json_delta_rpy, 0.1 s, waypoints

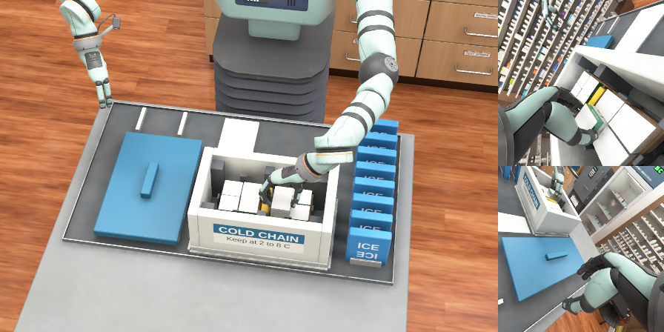R 454 -347 202, 0 0 -100, 90 43 0, 48, tips 13 9 104, 18 69 105, 3 69 105. L 644 98 126, 18 -3 -98, 3 100 -2, 37, tips 13 -13 104, 17 -63 105, 3 -63 105. Base. Camera 1768 199 1579, -64 -10 -76, -15 99 0

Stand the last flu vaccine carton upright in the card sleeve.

{"right": {"position": {"x": -0.3, "y": 0.6, "z": -0.2}, "rotation": {"roll": -0.2, "pitch": 0.0, "yaw": 0.6}, "grip": 0.60, "thumb": {"thumb_x": -0.1, "thumb_y": 0.2, "thumb_z": 0.0}, "index": {"index_x": 0.0, "index_y": -0.2, "index_z": 0.0}, "middle": {"middle_x": 0.0, "middle_y": -0.2, "middle_z": 0.9}}, "left": {"position": {"x": 0.3, "y": 0.1, "z": -11.8}, "rotation": {"roll": -0.2, "pitch": 0.0, "yaw": -0.4}, "grip": 0.28, "thumb": {"thumb_x": 0.4, "thumb_y": -13.0, "thumb_z": -2.0}, "index": {"index_x": 0.6, "index_y": 7.9, "index_z": -0.8}, "middle": {"middle_x": 0.2, "middle_y": 4.8, "middle_z": -1.1}}, "base": {"forward": -0.1, "left": 0.2, "turn_left": 0.0}}
